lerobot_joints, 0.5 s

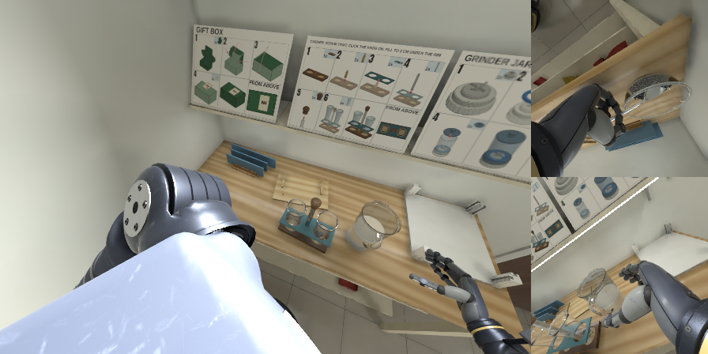R joints 77 45 -126 91 -101 -27 -106, 543 -88 224, -4 93 -37, 100 4 0, 89, tips 15 -5 124, 21 99 125, 4 98 125, -12 99 122, -27 95 107. L joints -47 11 46 81 113 -20 108, 118 648 58, 77 63 -1, -7 10 99, 0, tips 17 -41 106, 19 -52 107, 6 -46 63, -10 -43 56, -22 -42 51. Torso joints 918. Base. Head 55 50. Camera 94 63 775, 37 53 -76, 82 -57 0
{"right_j1.pos": 76.7, "right_j2.pos": 45.0, "right_j3.pos": -125.7, "right_j4.pos": 91.2, "right_j5.pos": -100.8, "right_j6.pos": -27.3, "right_j7.pos": -106.0, "right_grip.pos": 92, "right_thumb_x.pos": 15.3, "right_thumb_y.pos": -5.3, "right_thumb_z.pos": 124.4, "right_index_x.pos": 20.6, "right_index_y.pos": 98.6, "right_index_z.pos": 125.3, "right_middle_x.pos": 4.3, "right_middle_y.pos": 98.4, "right_middle_z.pos": 125.5, "right_ring_x.pos": -12.3, "right_ring_y.pos": 99.0, "right_ring_z.pos": 121.8, "right_little_x.pos": -27.4, "right_little_y.pos": 95.4, "right_little_z.pos": 106.7, "left_j1.pos": -47.1, "left_j2.pos": 10.5, "left_j3.pos": 45.5, "left_j4.pos": 81.2, "left_j5.pos": 112.6, "left_j6.pos": -20.5, "left_j7.pos": 108.4, "left_grip.pos": 0, "left_thumb_x.pos": 17.1, "left_thumb_y.pos": -40.7, "left_thumb_z.pos": 106.1, "left_index_x.pos": 19.4, "left_index_y.pos": -52.4, "left_index_z.pos": 106.8, "left_middle_x.pos": 6.1, "left_middle_y.pos": -45.6, "left_middle_z.pos": 62.6, "left_ring_x.pos": -10.1, "left_ring_y.pos": -43.2, "left_ring_z.pos": 56.2, "left_little_x.pos": -22.1, "left_little_y.pos": -42.1, "left_little_z.pos": 50.9, "t1.pos": 918.1, "forward.pos": 0.0, "left.pos": 0.0, "turn_left.pos": 0.0, "pan.pos": 55.2, "tilt.pos": 49.9}

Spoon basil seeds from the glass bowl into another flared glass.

{"right_j1.pos": 76.7, "right_j2.pos": 45.1, "right_j3.pos": -125.9, "right_j4.pos": 91.1, "right_j5.pos": -101.1, "right_j6.pos": -27.5, "right_j7.pos": -105.8, "right_grip.pos": 92, "right_thumb_x.pos": 15.3, "right_thumb_y.pos": -5.4, "right_thumb_z.pos": 124.4, "right_index_x.pos": 20.5, "right_index_y.pos": 98.0, "right_index_z.pos": 125.2, "right_middle_x.pos": 4.4, "right_middle_y.pos": 98.6, "right_middle_z.pos": 125.5, "right_ring_x.pos": -12.3, "right_ring_y.pos": 98.4, "right_ring_z.pos": 121.7, "right_little_x.pos": -28.1, "right_little_y.pos": 98.8, "right_little_z.pos": 104.9, "left_j1.pos": -64.4, "left_j2.pos": 31.0, "left_j3.pos": 28.1, "left_j4.pos": 88.2, "left_j5.pos": 79.1, "left_j6.pos": -8.2, "left_j7.pos": 159.9, "left_grip.pos": 0, "left_thumb_x.pos": 20.7, "left_thumb_y.pos": -61.1, "left_thumb_z.pos": 91.7, "left_index_x.pos": 23.4, "left_index_y.pos": -33.7, "left_index_z.pos": 91.8, "left_middle_x.pos": 6.1, "left_middle_y.pos": -45.6, "left_middle_z.pos": 62.6, "left_ring_x.pos": -10.4, "left_ring_y.pos": -42.6, "left_ring_z.pos": 56.7, "left_little_x.pos": -21.6, "left_little_y.pos": -41.6, "left_little_z.pos": 51.2, "t1.pos": 919.0, "forward.pos": 0.0, "left.pos": 0.0, "turn_left.pos": 0.0, "pan.pos": 55.0, "tilt.pos": 49.8}
